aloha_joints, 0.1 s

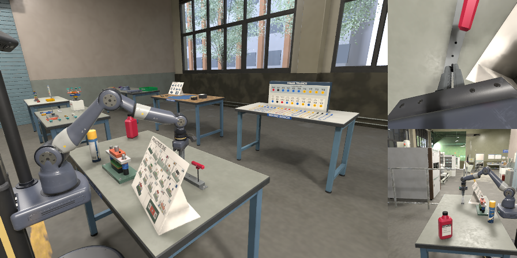R joints 27 56 52 0 72 -147, 591 -271 100, 1 0 -100, -87 -50 -1, 8. Torso joints 471. Base. Camera -31 -1090 580, 63 72 -29, 75 -67 -4
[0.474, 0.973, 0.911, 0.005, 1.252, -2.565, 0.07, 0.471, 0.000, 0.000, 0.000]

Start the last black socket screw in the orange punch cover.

[0.406, 0.882, 1.029, 0.005, 1.229, -2.499, 0.00, 0.471, 0.000, 0.000, 0.000]
